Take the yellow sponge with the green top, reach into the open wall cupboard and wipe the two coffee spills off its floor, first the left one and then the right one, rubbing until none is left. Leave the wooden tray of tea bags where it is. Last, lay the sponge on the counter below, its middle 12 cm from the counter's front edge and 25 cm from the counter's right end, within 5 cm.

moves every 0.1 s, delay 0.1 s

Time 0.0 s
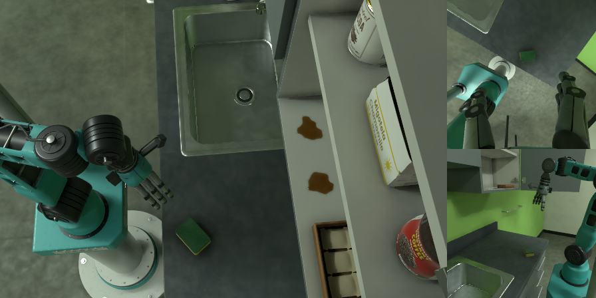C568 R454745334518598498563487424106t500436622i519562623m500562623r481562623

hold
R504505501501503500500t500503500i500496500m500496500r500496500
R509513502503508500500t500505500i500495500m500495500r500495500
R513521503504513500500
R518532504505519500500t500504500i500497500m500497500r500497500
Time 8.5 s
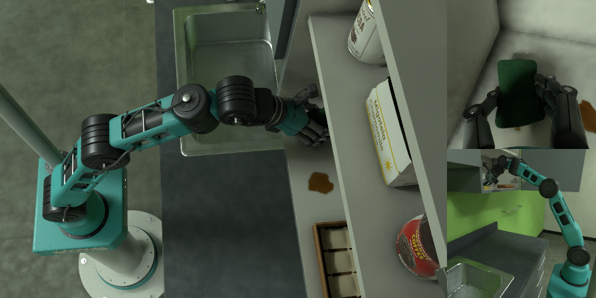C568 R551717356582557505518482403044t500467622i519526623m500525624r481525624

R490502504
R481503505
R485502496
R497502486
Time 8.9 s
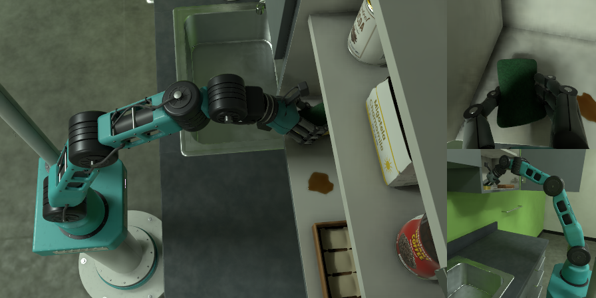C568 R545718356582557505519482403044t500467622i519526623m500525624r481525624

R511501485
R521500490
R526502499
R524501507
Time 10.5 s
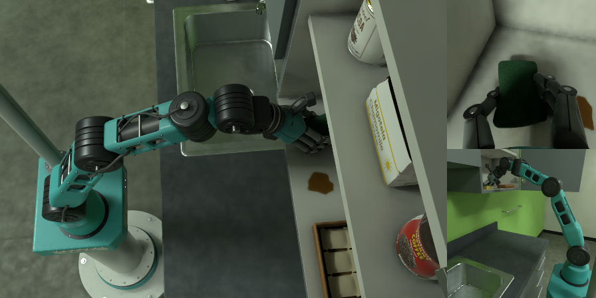C568 R553719353582557505518482403044t500467622i519525623m500526624r481524624

R516501515
R505502518r500492499
R491502516r500488498
R480502511r500486498
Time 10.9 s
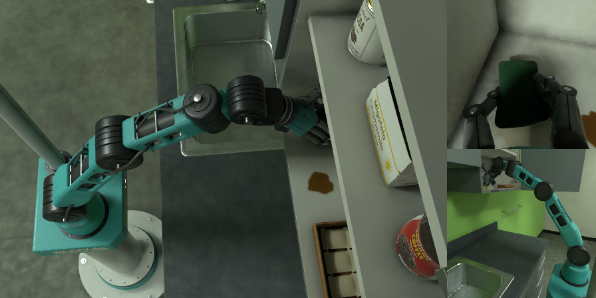C568 R554719358582557505518482403044t500467622i519525623m500526624r481525624

R475502502r500485497
R476502493r500484496
R484502486r500485495
R496502483
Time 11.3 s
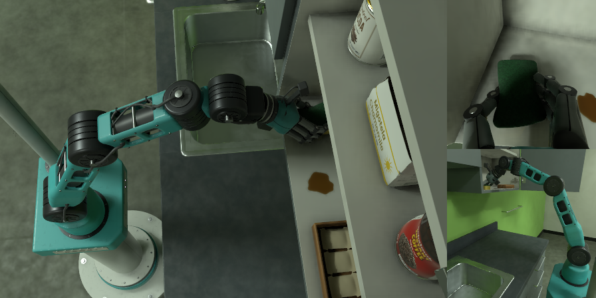C568 R546719356583556505519482403044t500467622i519525623m500525624r481517623

R510502485r500492497
R519501489r500499500
R516501495r500506502
Rr500511504
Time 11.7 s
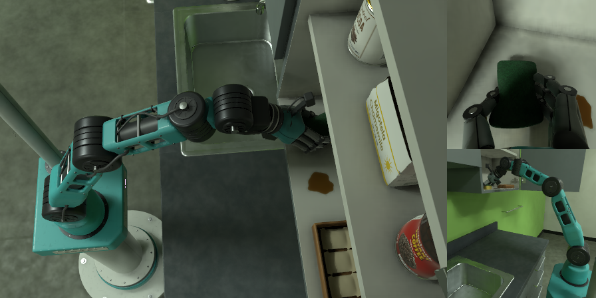C568 R550719352582557505518482403043t500466622i519525623m500524624r481517622

Rr500513503
R501501499r500511503
Rr500506501
R501492496500503499500r500497499
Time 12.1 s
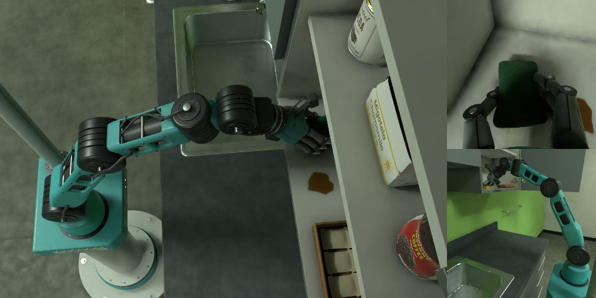C568 R551719352582557505518482403045t500466622i519525623m500526624r481530625

R501481490500507498500
R500477478501510497500r500495499
R501479465501512496500
R502488455500513497500
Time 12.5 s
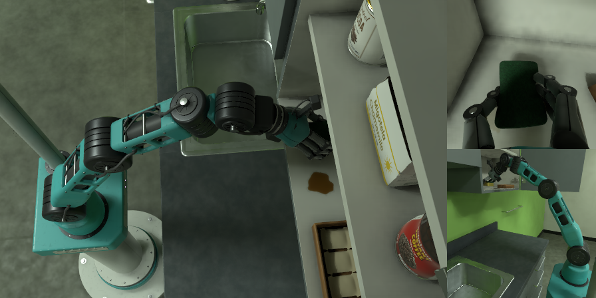C568 R551711342584554495505483402045t500467622i519525623m500526624r481528624

R502496453500512497500
R501501459500509498500
R500501469500506498500
R501501483500504499500
